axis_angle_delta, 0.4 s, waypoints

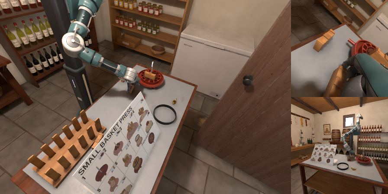R -6 -442 850, -1 6 -100, 97 25 1, 55, tips 15 -1 124, 15 95 126, 6 44 69, -10 40 62, -22 40 56. Base. Camera -654 -841 1549, 64 27 -72, 47 -88 8

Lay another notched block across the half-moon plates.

position: 1.6 1.7 3.1; rotation: 0.17 0.09 0.98 3.0; gripper: 4.0; thumb: 0.1 1.9 0.0; index: 0.2 -1.9 0.1; middle: 0.0 0.1 -0.3; ring: 0.0 0.2 -0.3; little: 0.0 0.1 -0.2
base: 0.0 0.0 0.0
